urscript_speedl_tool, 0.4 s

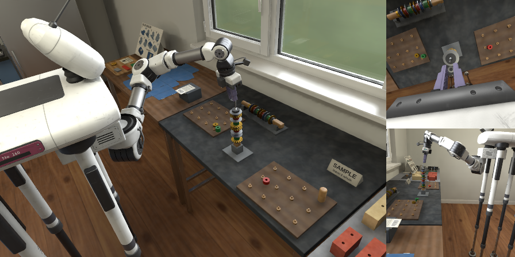R 95 583 1006, 15 99 8, 48 0 -88, 14. Base. Camera 902, -7 58 81, 99 13 0

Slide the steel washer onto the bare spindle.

speedl(in_tool([0.027, 0.001, 0.016, 0.00, 0.00, 0.00]), a=5)
rq_move(231)
set_base([0.000, 0.000, 0.000])
